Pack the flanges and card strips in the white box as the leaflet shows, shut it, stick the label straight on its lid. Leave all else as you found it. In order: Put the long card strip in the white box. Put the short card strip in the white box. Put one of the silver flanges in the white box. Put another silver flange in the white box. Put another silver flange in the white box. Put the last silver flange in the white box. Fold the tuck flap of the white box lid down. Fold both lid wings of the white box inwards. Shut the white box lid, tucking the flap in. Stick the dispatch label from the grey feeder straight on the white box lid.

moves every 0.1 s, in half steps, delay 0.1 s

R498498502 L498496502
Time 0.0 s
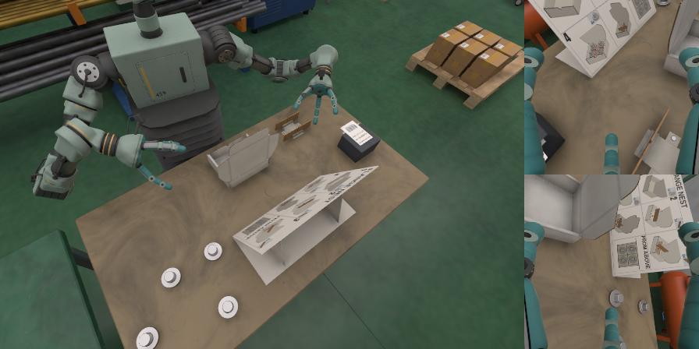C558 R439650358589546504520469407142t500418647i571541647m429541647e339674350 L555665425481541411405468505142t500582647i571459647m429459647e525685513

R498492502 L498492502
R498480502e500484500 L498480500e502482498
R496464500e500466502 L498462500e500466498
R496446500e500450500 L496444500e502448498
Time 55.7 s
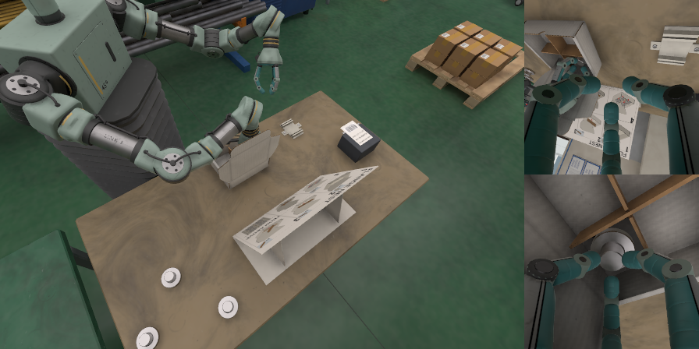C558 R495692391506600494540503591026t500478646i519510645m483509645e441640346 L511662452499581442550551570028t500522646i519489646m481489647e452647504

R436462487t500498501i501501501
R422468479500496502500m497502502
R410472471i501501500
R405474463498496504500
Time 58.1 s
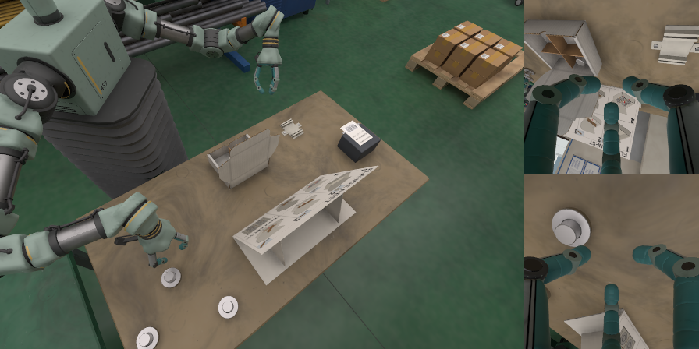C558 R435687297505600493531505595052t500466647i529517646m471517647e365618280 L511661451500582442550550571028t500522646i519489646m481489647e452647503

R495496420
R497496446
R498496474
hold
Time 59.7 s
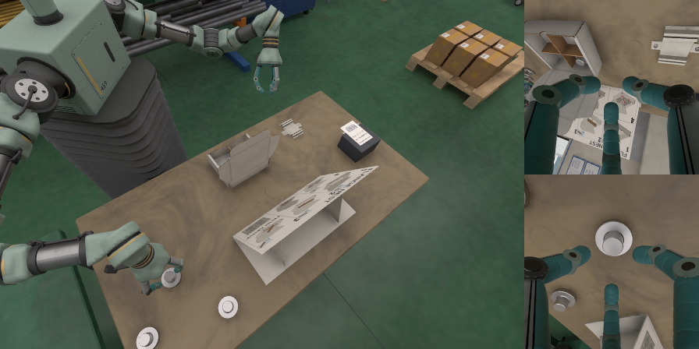C558 R435687286506600493530505595051t500467647i529517646m471517647e362616280 L511661451500582442550550571028t500522646i519489646m481489647e452647503

R498524500t500502500i498499500m502499500
R498534500t500505499i495497499m506496499
R498540502500500498500t500499501i501500501m498501501
R498540502t500499500
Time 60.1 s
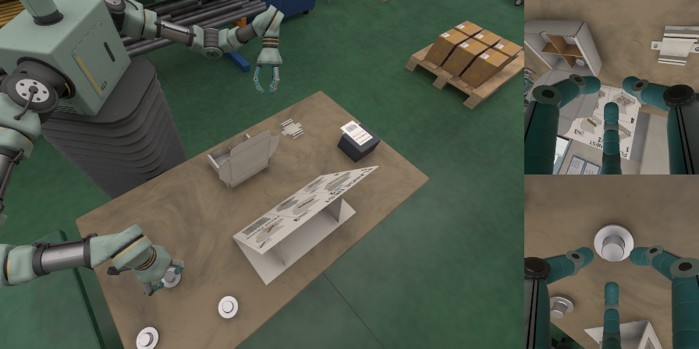C558 R435693285507600494530504595044t500470647i526515646m474515646e363617280 L511661451500582442550550571028t500522646i519489646m481489647e452647503

R498536502
R498530502t500505500i497498500m504498500
R498520502498500500500t500512500i489494500m511494500
R498512502t500512500
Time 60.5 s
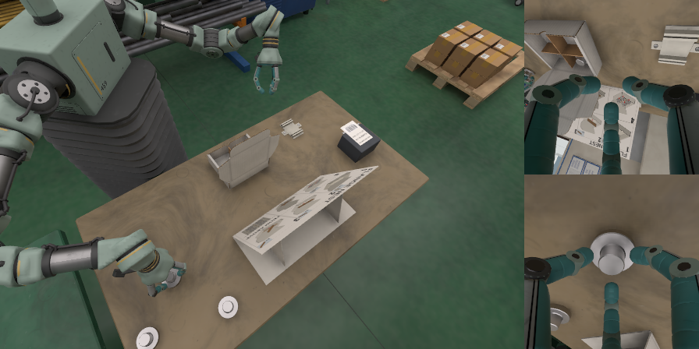C558 R435699285507600493530504595039t500474647i524514647m476514647e363620280 L511661451500582442550550571028t500522646i519489646m481489647e452647503

Rt500503499i495498499m505497499
Rt500509495i488493493m512493493
Rt500518491i478487486m521488487
Rt500520490i477486485m523487485
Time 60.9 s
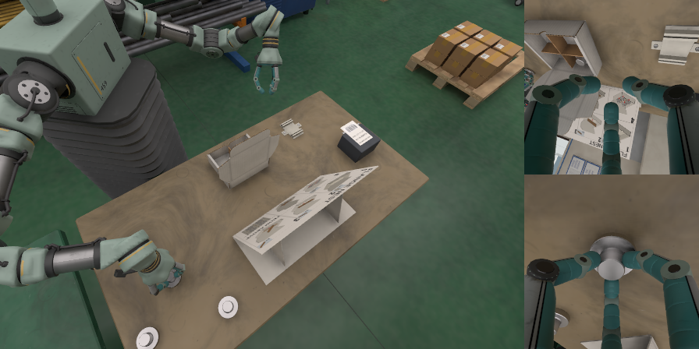C558 R435700285507600493530505595025t500479645i518510645m483510645e364620280 L511661451500582442550550571028t500522646i519489646m481489647e452647503

Rt500516493i482489490m518490490
Ri482489489
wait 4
R498494502
hold
hold
R498488502
R498480504
R500468512i482488489m517489490
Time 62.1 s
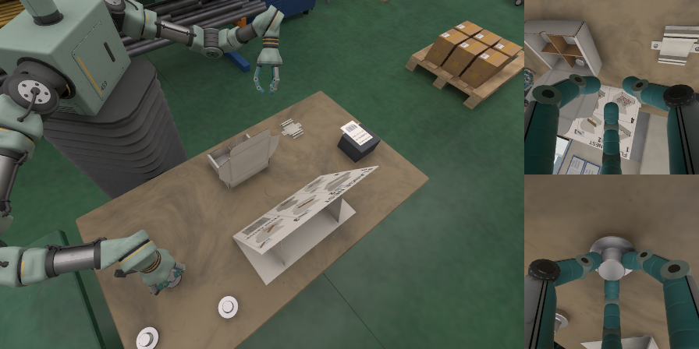C558 R435699285507600493530505595024t500480645i517510645m484510645e363620280 L511661451500582442550550571028t500522646i519489646m481489647e452647503

R502460524
R509456550500502500500t500517492i481487488m518488489
R515460574t500519490i478485485m521487486
R524466602500504502500t500521488i475484483m524485484
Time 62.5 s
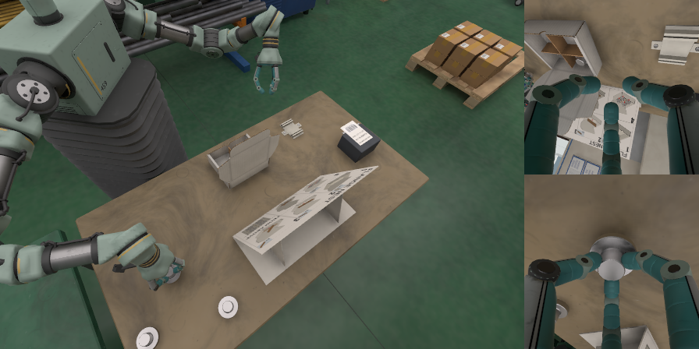C558 R436693290507600493530505595024t500479646i517510645m484510645e365620280 L511661451500582442550550571028t500522646i519489646m481489647e452647503

R526472618t500523488i474483482m525485483
R528472626500504502500t500522488
R524470626
R522466624500504500500
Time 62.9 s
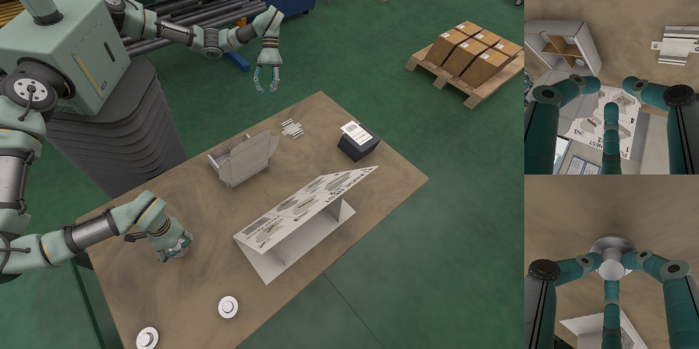C558 R441689311506600493532505595023t500480645i517510645m484510645e377626283 L511662451499582442550550571028t500522646i519489646m481489647e452647503

R516464624500504500500
R514460624500504500500
R514458624500504500500
R518460624500504500500
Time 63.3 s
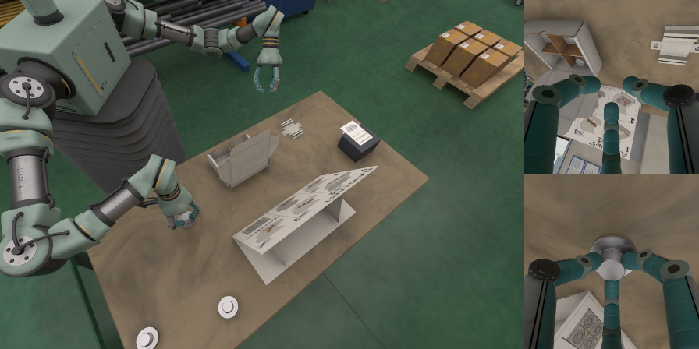C558 R444683333506600492534505594023t500480645i517510645m484510645e393628289 L511661451500582442550550571028t500522646i519489646m481489647e452647503

R524462624500506500500e617498560
R534468621
R544476619502504500500
R560486613502504500500
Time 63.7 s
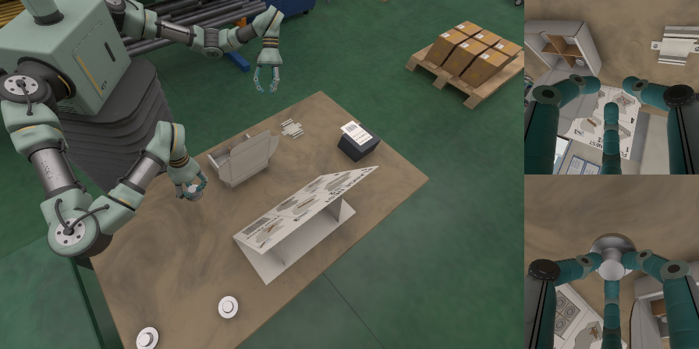C558 R449677354505600492537506593023t500480645i517510645m484510645e414627300 L511662451500582442550550571028t500522646i519489646m481489647e452647503

R572496605502504500500
R583506593500504498500
R589514583500504498500i475482482m524484483e570528595
R589518569500504498500
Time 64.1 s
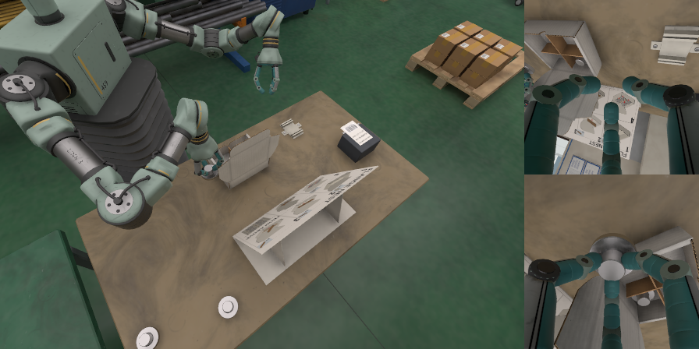C558 R463678372505600492539505592023t500480645i517510645m484510645e430628317 L511662451500582442550550571028t500522646i519489646m481489647e452647504

R581520555
R563516537500502498500
R540512521
R520504510
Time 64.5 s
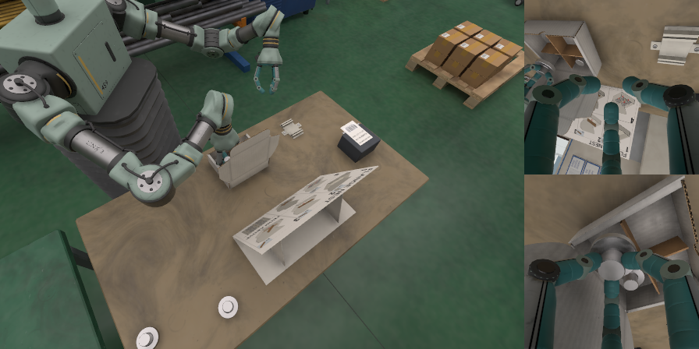C558 R477682382505600492541506591023t500480645i517510645m484509645e436632329 L511662452499581442550551571028t500522646i519489646m481489647e452647504

hold
hold
hold
hold
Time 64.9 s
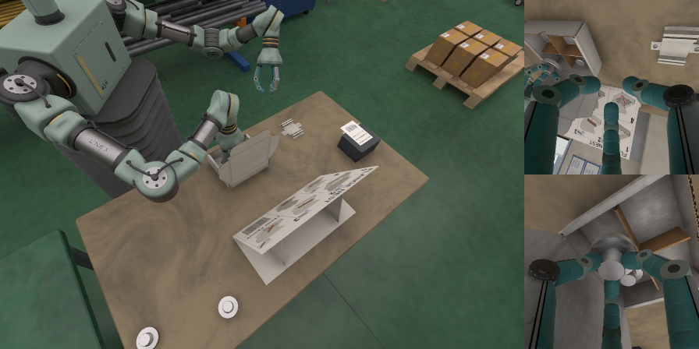C558 R479683383505600492541505591023t500480645i518510645m484509645e437633330 L511662452500581442550551571028t500522646i519489646m481489647e452647504

hold
hold
R498496496
hold
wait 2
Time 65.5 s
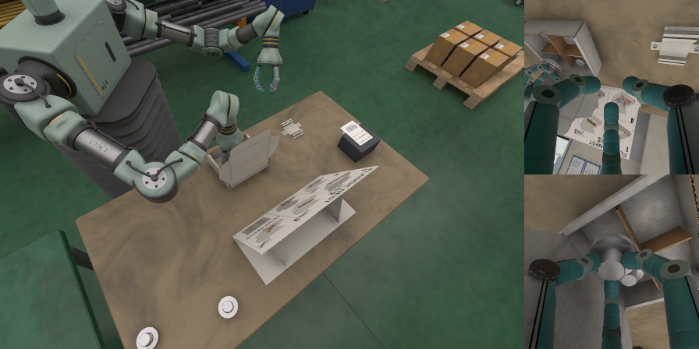C558 R479683383506600492541505591023t500480645i518510645m484509645e436633329 L511662452499581442550551571028t500522646i519489646m481489647e452647504

R498498498
R500502494
R500508490498500500500
R502516488
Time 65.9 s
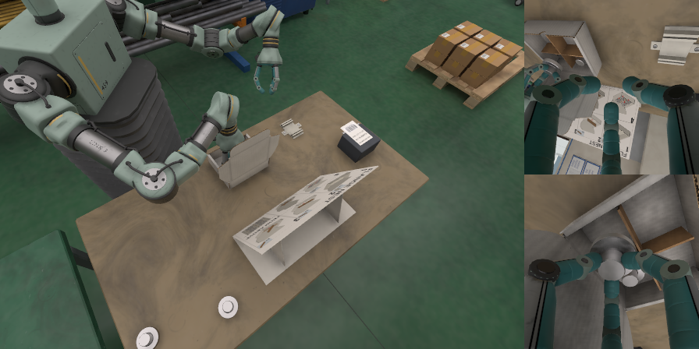C558 R479684382506600492541505591023t500480645i518510645m484509645e436634329 L511662452500581442550551571028t500522646i519489646m481489647e452647504

R502524488
R502530492
R498534494
R498536498e490540512
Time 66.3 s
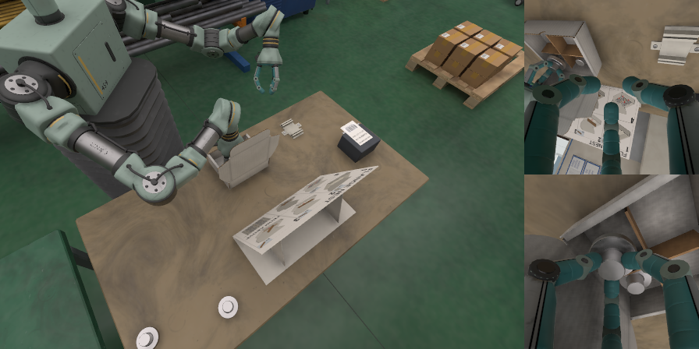C558 R480690380505599491541506591023t500480645i518510645m484509645e434638329 L511662451499581442550551571028t500522646i519489646m481489647e452647504

R498534498
R498530500t500523487i475481482m523484484
R500522498
R500514498
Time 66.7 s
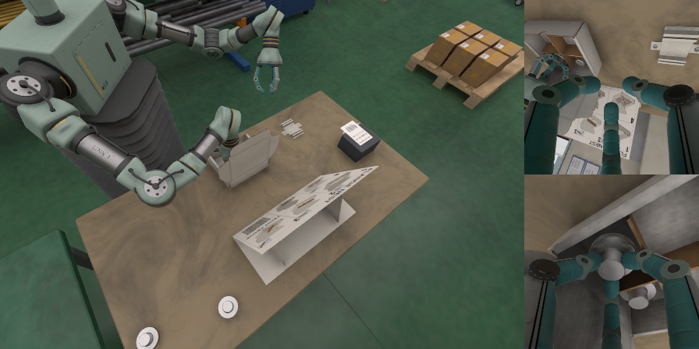C558 R480696380505599491541506591023t500480645i518509645m484509645e433644330 L511661452500581442550551571028t500522646i519489646m481489647e452647504

R500510498
R498512498
hold
R498514498496500500500t500518491i481486488m518487489
